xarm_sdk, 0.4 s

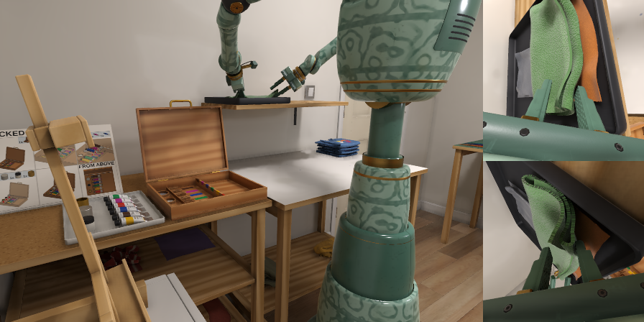R 598 -40 398, 56 58 -58, -57 -23 -79, 34. L 600 156 395, 50 -63 -59, -56 28 -78, 34. Base. Camera -522 945 397, 80 -56 -23, -57 -82 0
right.set_servo_cartesian([598.5, -39.5, 398.2, -126.6, 11.7, -52.5])
right.set_gripper_position(261)
left.set_servo_cartesian([599.7, 156.0, 394.8, -127.3, -12.2, -132.1])
left.set_gripper_position(260)
base.move(0.0, 0.0, 0.0)

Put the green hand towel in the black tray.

right.set_servo_cartesian([582.6, -44.5, 403.4, -126.6, 11.7, -52.5])
left.set_servo_cartesian([584.6, 163.5, 399.9, -127.3, -12.2, -132.2])
